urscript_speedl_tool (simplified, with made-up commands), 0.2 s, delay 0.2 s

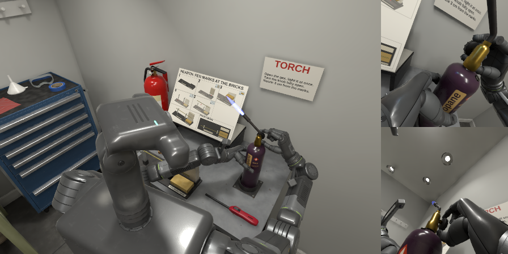R 275 583 694, -80 0 60, 1 -100 2, 15, tips 15 26 124, 15 69 126, 6 43 74, -10 41 66, -22 39 60. L 258 718 674, 81 47 -35, -40 0 -92, 77, tips 15 0 124, 24 -92 125, 6 -93 125, -10 -40 66, -21 -39 59. Base. Camera 867, -1 61 79, 100 2 0

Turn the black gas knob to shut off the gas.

right: speedl(in_tool([-0.003, 0.003, 0.000, 0.35, 0.00, 0.00]), a=5)
right: rq_move(255)
right: set_thumb([0.015, 0.130, -0.058])
right: set_index([0.024, -0.125, -0.062])
right: set_middle([-0.002, 0.000, -0.014])
right: set_ring([0.000, 0.000, -0.010])
right: set_little([0.002, -0.003, -0.014])
left: speedl(in_tool([-0.001, 0.000, -0.001, 0.00, 0.00, 0.00]), a=5)
left: rq_move(110)
left: set_thumb([-0.004, 0.004, -0.003])
left: set_index([0.004, 0.001, -0.003])
left: set_middle([0.000, -0.003, 0.001])
left: set_ring([0.000, 0.000, 0.003])
left: set_little([0.000, 0.000, -0.001])
set_base([0.000, 0.000, 0.00])
